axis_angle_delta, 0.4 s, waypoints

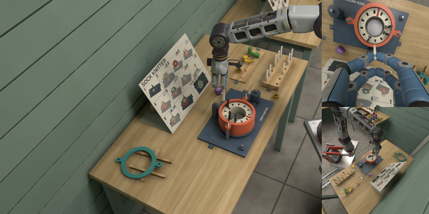R 797 -177 259, -1 0 -100, 36 93 0, 0, tips 19 -8 145, 18 8 146, -18 5 145, -18 -5 145. Camera 1029 940 1335, 2 -69 -72, -99 8 -10

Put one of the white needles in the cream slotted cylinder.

position: -0.9 0.3 -5.6; rotation: 0.51 -0.82 0.26 1.9; thumb: 0.0 2.1 -1.3; index: 0.2 -3.3 -2.1; middle: 0.0 -3.1 -2.1; ring: 0.0 3.1 -2.0
